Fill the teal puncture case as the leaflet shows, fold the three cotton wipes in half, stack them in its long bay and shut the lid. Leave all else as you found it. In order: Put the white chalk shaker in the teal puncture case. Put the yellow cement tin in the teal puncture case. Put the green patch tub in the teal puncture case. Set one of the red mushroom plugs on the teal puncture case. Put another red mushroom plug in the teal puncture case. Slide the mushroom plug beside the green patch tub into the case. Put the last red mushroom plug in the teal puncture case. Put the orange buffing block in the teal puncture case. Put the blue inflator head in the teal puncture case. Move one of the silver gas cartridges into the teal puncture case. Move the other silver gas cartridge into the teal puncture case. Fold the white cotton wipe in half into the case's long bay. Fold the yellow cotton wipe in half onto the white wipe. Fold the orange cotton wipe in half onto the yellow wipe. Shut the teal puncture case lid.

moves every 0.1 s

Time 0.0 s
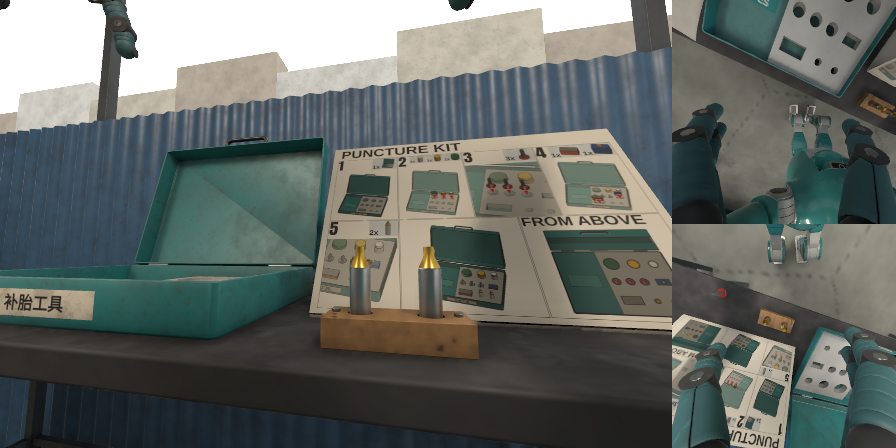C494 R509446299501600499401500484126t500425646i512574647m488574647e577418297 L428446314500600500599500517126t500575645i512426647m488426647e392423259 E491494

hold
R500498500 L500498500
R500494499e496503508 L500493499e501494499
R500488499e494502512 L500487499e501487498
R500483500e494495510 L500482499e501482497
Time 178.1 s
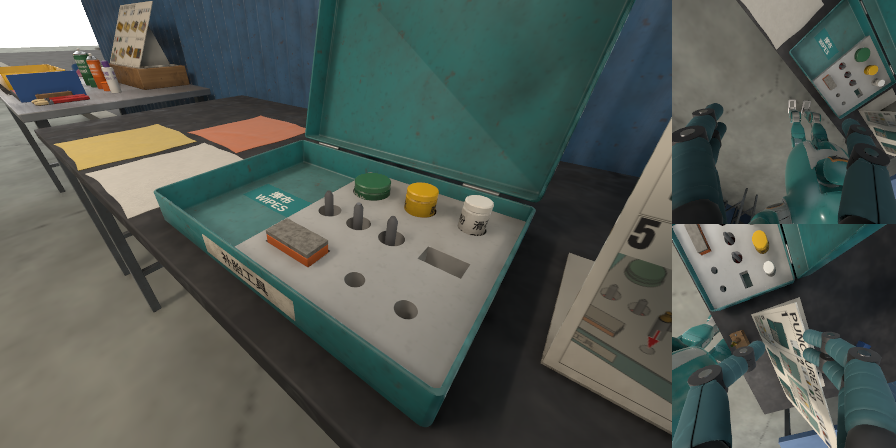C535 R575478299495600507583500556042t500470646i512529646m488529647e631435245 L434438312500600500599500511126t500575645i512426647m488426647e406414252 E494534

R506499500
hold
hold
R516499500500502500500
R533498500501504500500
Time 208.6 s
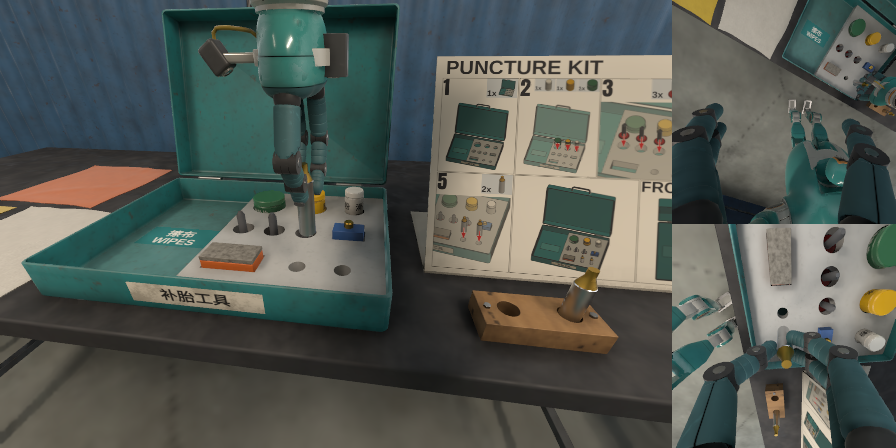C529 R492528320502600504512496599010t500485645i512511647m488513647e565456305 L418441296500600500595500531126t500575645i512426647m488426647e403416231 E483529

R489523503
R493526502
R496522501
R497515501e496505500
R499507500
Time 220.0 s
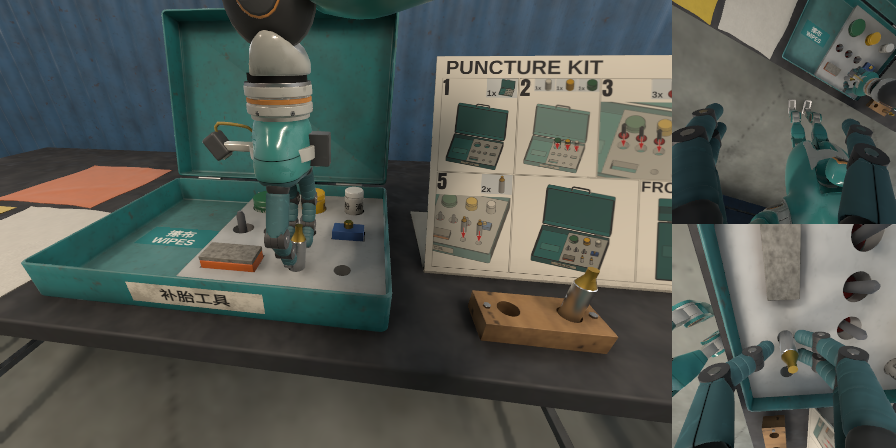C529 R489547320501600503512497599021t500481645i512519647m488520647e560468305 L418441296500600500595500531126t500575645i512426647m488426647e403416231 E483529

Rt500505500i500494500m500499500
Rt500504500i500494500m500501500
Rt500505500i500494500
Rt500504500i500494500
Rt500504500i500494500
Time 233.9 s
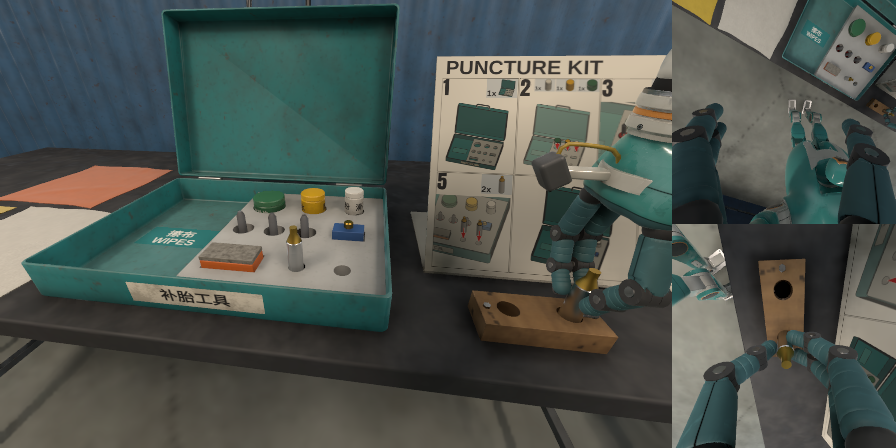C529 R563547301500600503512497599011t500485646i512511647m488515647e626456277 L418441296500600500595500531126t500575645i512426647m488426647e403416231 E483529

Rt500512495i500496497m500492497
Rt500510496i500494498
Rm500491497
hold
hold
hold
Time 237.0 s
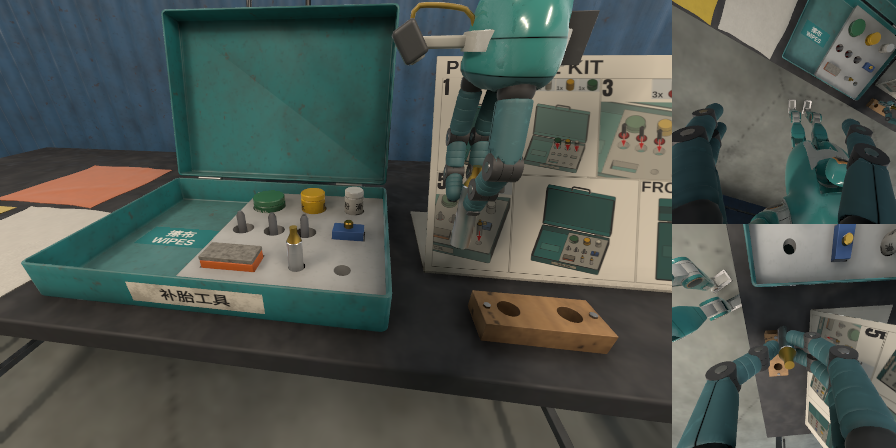C529 R532525310501600505512495599009t500487645i512510646m488514647e603452294 L418441296500600500595500531126t500575645i512426647m488426647e403416231 E483529

R471500509
R470500509
R471500509
R471500509501500500500
R472501508e471500508
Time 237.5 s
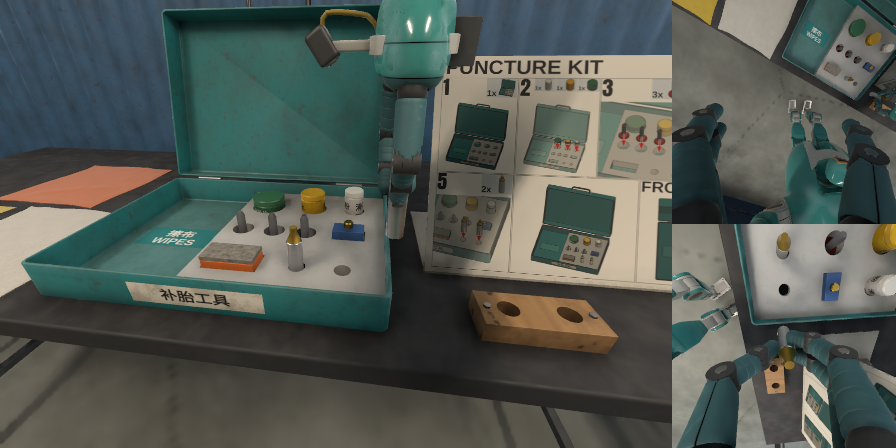C529 R516525315503600506512494599009t500487645i512510646m488514647e587454301 L418441296500600500595500531126t500575645i512426647m488426647e403416231 E483529

R474504508501500500500
R478509507
R483517504
R489523503
R493525502
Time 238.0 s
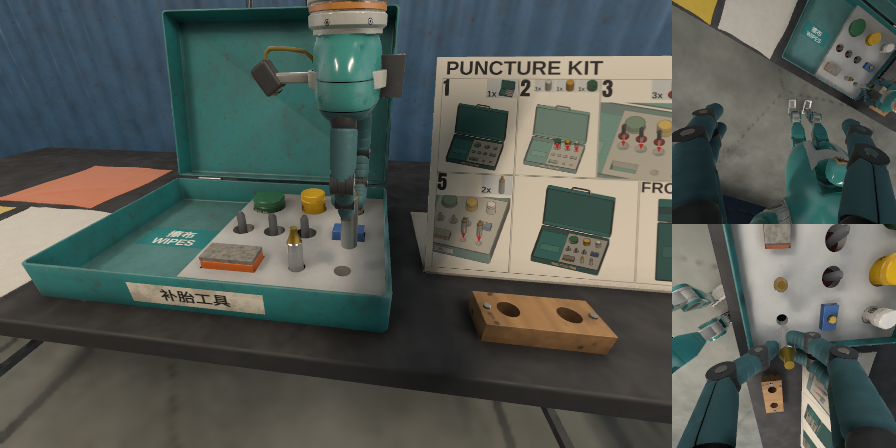C529 R505532318503600506512493599009t500487645i512510646m488514647e576459304 L418441296500600500595500531126t500575645i512426647m488426647e403416231 E483529

R496521501
R498514500
R499507500
hold
hold
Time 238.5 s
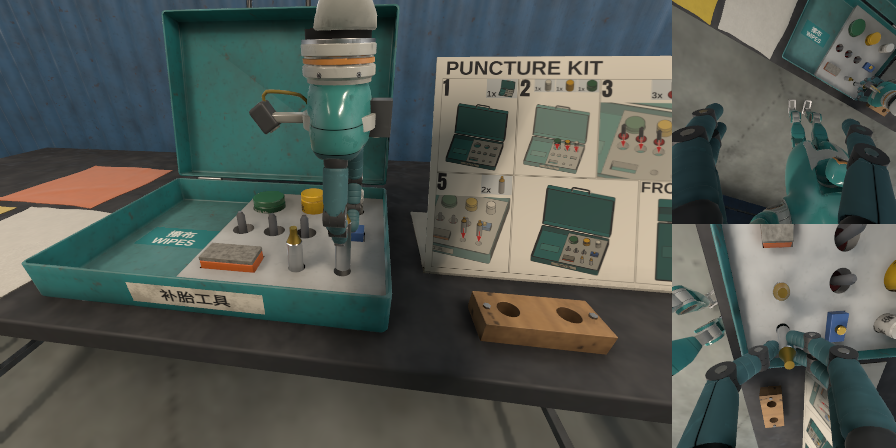C529 R503539318503600507512493599009t500487645i512510646m488514647e574463305 L418441296500600500595500531126t500575645i512426647m488426647e403416231 E483529

Rt500508497m500490496
Rt500510496i500493497m500488495
R500501500500500499500t500516493i500489495m500484493
R500502500t500517492i500488495m500484493
R499503500i500489495m500484493
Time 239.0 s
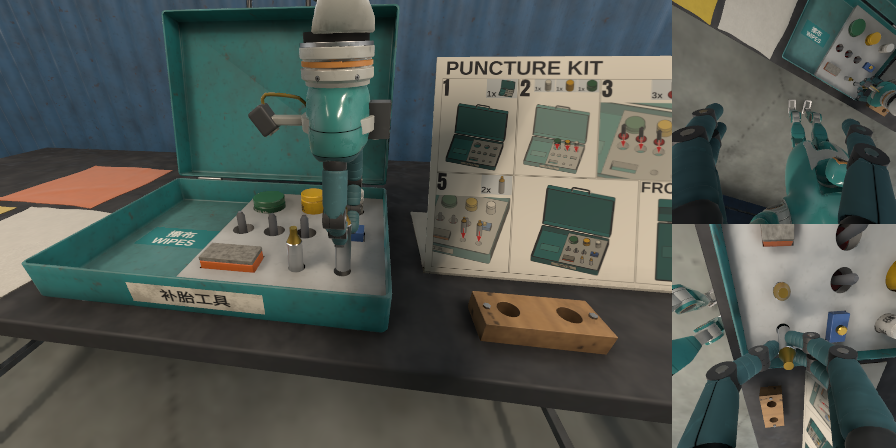C529 R503539318504600507512493599007t500487645i512509645m488514646e573463305 L418441296500600500595500531126t500575645i512426647m488426647e403416231 E483529

R500503500t500517492
R500503500i500491496
R500502500
R500502500
R500503500
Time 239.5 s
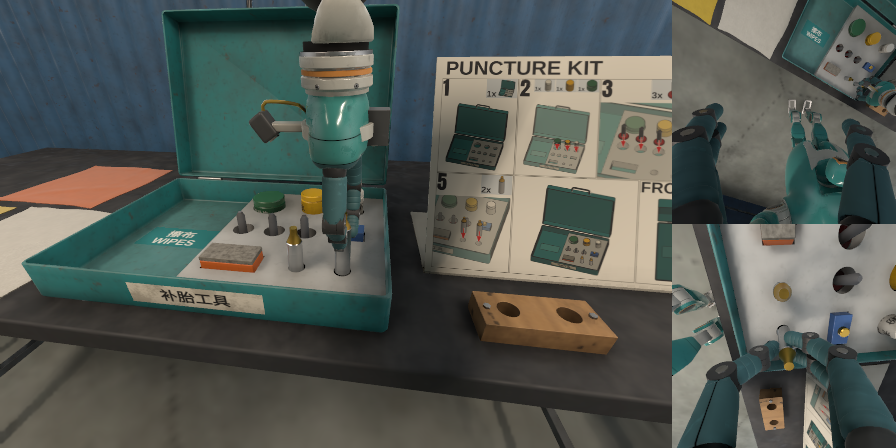C529 R503541318504600507512493599007t500488645i512508645m488514646e573464305 L418441296500600500595500531126t500575645i512426647m488426647e403416231 E483529

R500503500
R500503500
R500504499t500518491i500490496m500482492
R500505499t500521490i500489495m500480491
R501506499t500523488i500487494m500478490
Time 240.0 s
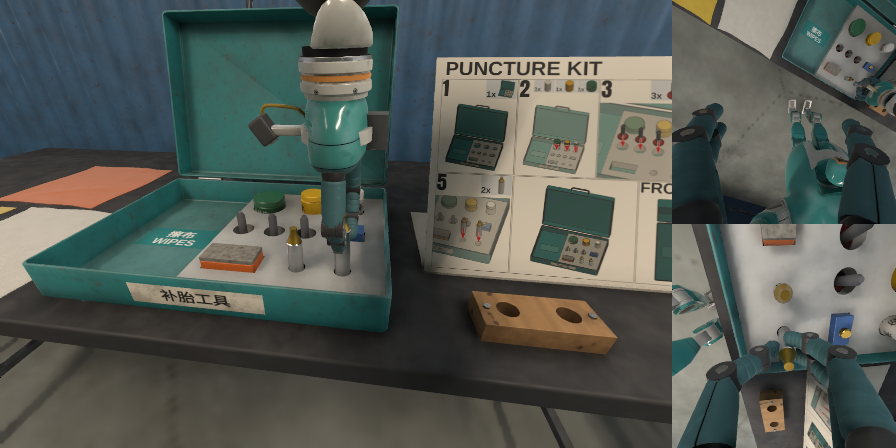C529 R503542318504600507512492599006t500488645i512508645m488514646e573464305 L418441296500600500595500531126t500575645i512426647m488426647e403416231 E483529

R501506499
R501506499t500522488
R501506499i500488495
R501506499
R501506500
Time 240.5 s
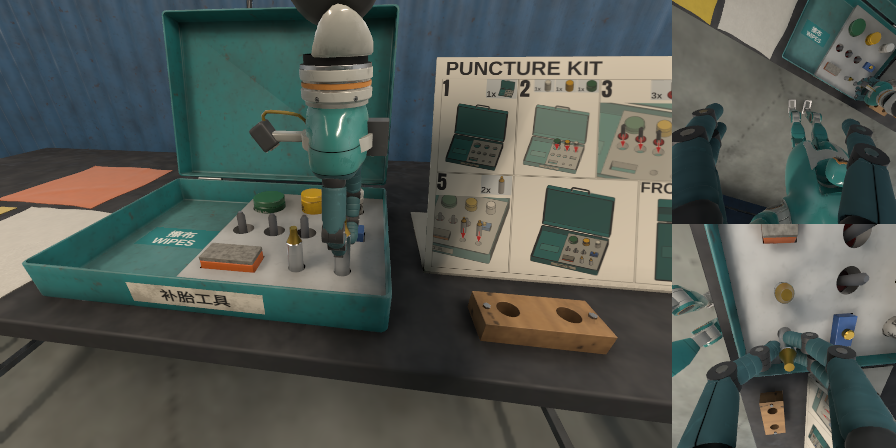C529 R503543318503600507512492599005t500488644i512507645m488514646e573465305 L418441296500600500595500531126t500575645i512426647m488426647e403416231 E483529

R501506500
R501507500
R501508499
R501508499
R501508500i500489495m500477489
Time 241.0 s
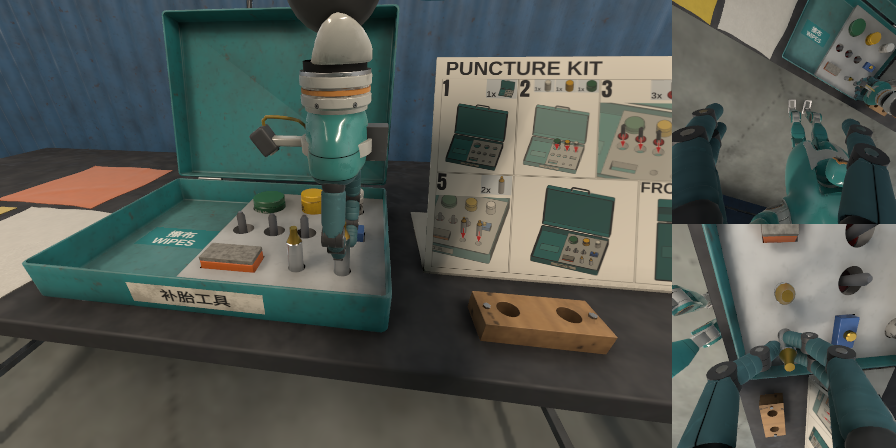C529 R503544318503600507512492599005t500489644i512507645m488514646e573466305 L418441296500600500595500531126t500575645i512426647m488426647e403416231 E483529

R501508500
R501508499
R501508499
R502508499
R502508500
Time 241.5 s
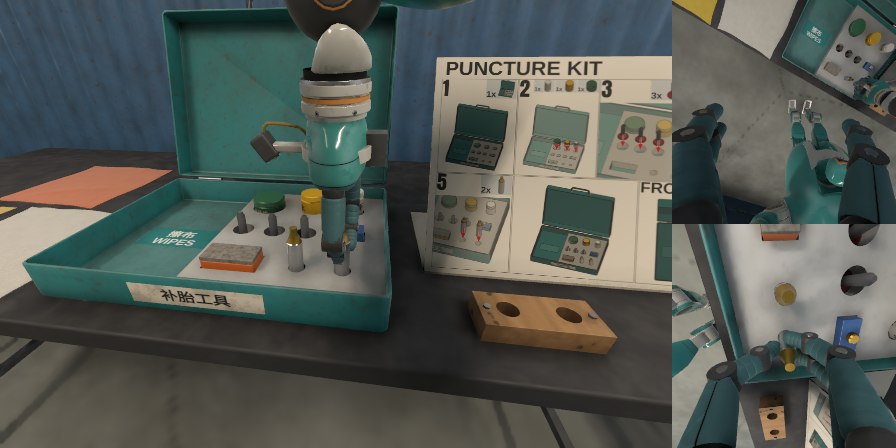C529 R503546318503600507512492599005t500489644i512507645m488514646e573466305 L418441296500600500595500531126t500575645i512426647m488426647e403416231 E483529

R501508500
R501508499
R501509499e499501500
hold
R501508499
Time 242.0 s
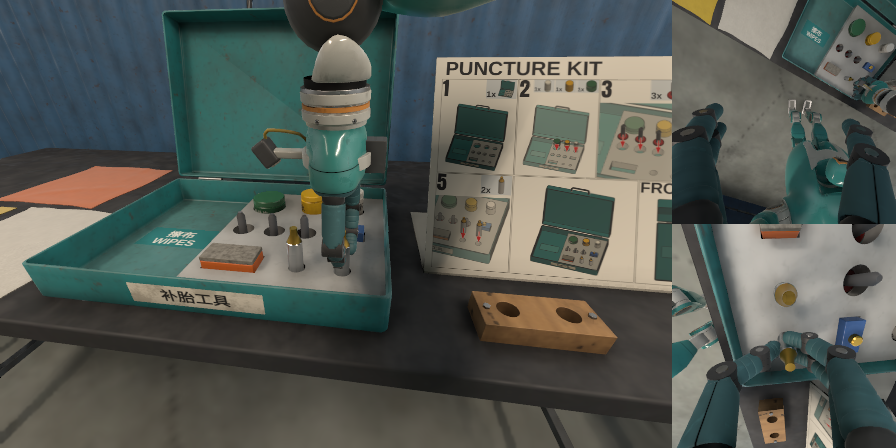C529 R503547318503600507512492599005t500489644i512507645m488514646e572467305 L418441296500600500595500531126t500575645i512426647m488426647e403416231 E483529

R502508499
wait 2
R502508499
R502509499
R502510499
R502511499
R502511499i500486493m500479492
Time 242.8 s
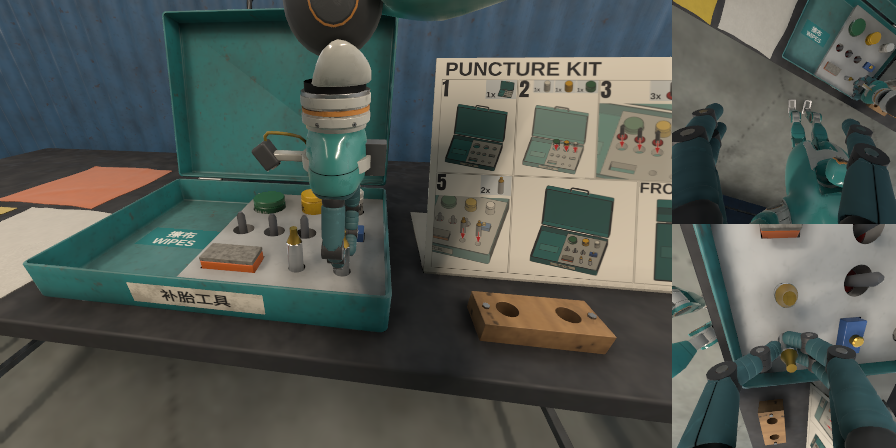C529 R503548318503600508512492599004t500490644i512506644m488515646e572467305 L418441296500600500595500531126t500575645i512426647m488426647e403417232 E483529

R502512499
R502512499
R502511500i500493497m500476491
Ri500497499m500475489
Ri500494497m500477491
hold
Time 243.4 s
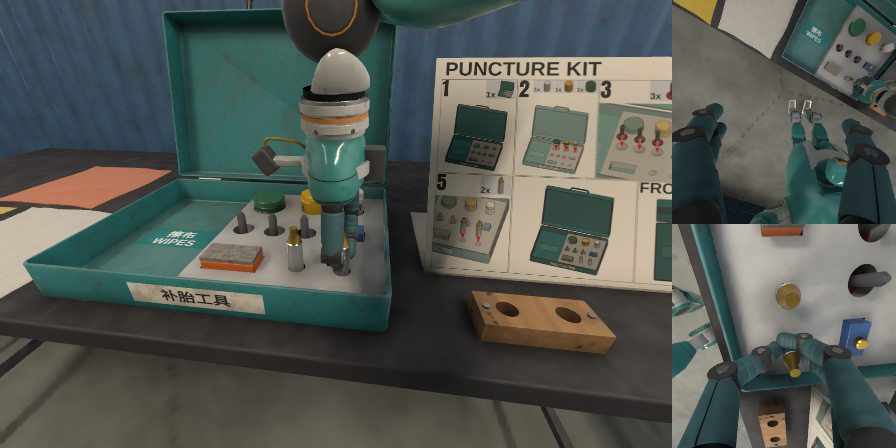C529 R503549318504600508512492599000t500492642i512500641m488517647e572468305 L418441296500600500595500531126t500575645i512426647m488426647e403416232 E483529

hold
R502507500
R502506500
R502504500
R502503500
R502502500
R501500500
R501499500
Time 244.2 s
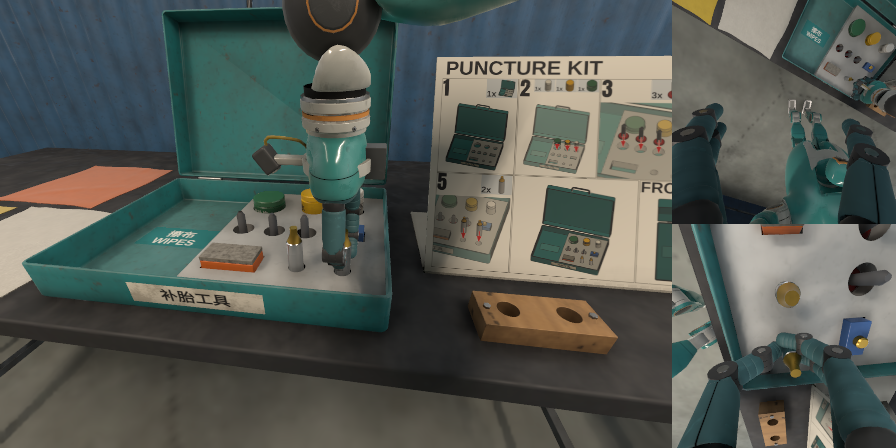C529 R503548318504600507512493599000t500492643i512500642m488518647e572467305 L418441296500600500595500531126t500575645i512426647m488426647e403416231 E483529

R500498500
Rm500475489
hold
hold
R500500500
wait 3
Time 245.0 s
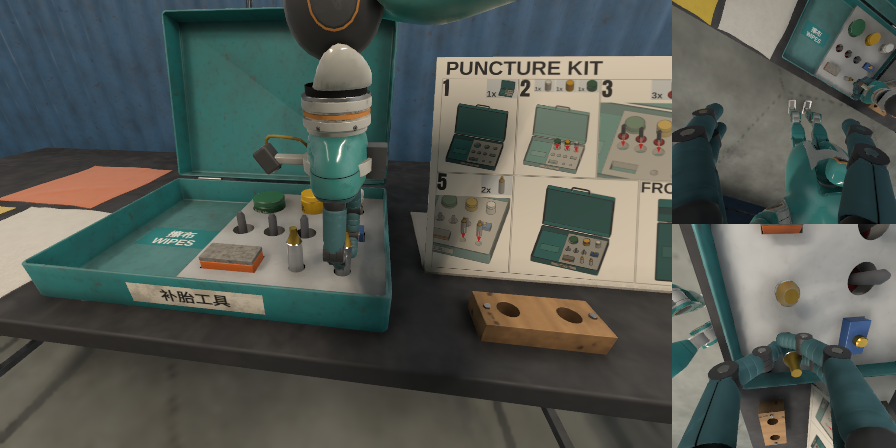C529 R503548318504600507512493599000t500492643i512500642m488518648e572467305 L418441296500600500595500531126t500575645i512426647m488426647e403416231 E483529

Rt500511494i500497498m500484494
Rt500502499i500499500m500497499
Rt500499500i500501500m500501500
Rt500498500i500503500m500502500
Rt500497500i500504500m500503500
Rt500493500i500511501m500505499
Rt500485502i500524504m500510499
Ri500528505m500507499
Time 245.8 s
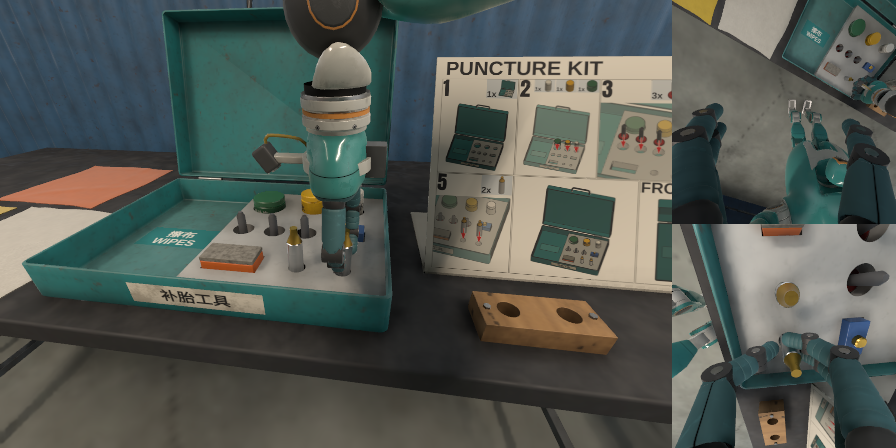C529 R503548318504600507512493599017t500483644i512510643m488525647e572467305 L418441296500600500595500531126t500575645i512426647m488426647e403416231 E483529

Rt500490502i500527504m500502500
Ri500510502m500498500
Ri500499500
Rt500499500i500494500m500498499
hold
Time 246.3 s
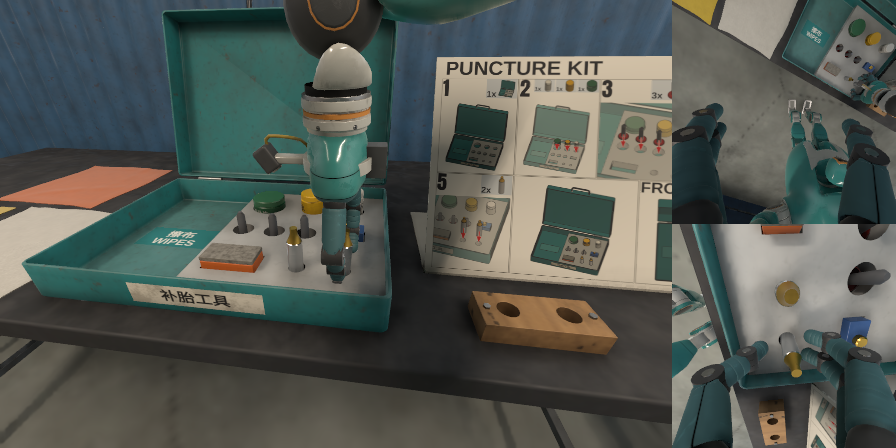C529 R503548318504600507512493599037t500474645i512529646m488527647e572467305 L418441296500600500595500531126t500575645i512426647m488426647e403416231 E483529

hold
R500491499
R500480499
R500470500
R500466500
